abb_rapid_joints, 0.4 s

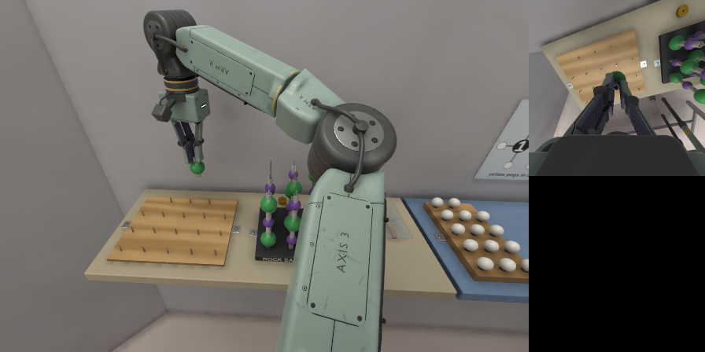R joints 20 116 -78 77 -67 106 -102, 722 217 211, 1 0 -100, -26 -97 -1, 8. Torso joints 604. Camera 243 8 501, 81 8 -58, 9 -100 0
MoveAbsJ [19.6,116.3,-77.7,76.6,-66.6,106.4,-101.7], vmax, fine, tool0;
g_MoveTo 8.0;
Set_torso [604.4];

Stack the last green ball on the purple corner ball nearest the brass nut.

MoveAbsJ [30.8,118.0,-72.4,76.0,-65.3,111.8,-110.5], vmax, fine, tool0;
g_MoveTo 6.0;
